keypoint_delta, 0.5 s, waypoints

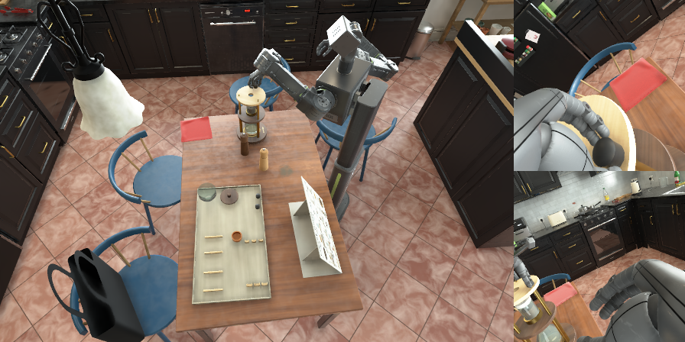R 377 1068 1619, -53 50 -68, -79 0 62, 27, tips 13 20 105, 18 59 106, 3 59 106, -11 60 102, -23 61 92. L -13 1166 1451, 0 100 0, 96 0 26, 29, tips 12 -18 104, 19 -60 105, 5 -60 105, -9 -34 55, -19 -34 49. Base. Camera 1516, 0 81 58, 100 0 0

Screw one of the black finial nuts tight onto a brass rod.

R501500501t500500500r500499500l500500500 L501500501490500494509499505t500495500i501505500m500505500r500501500l501501502 B500500500
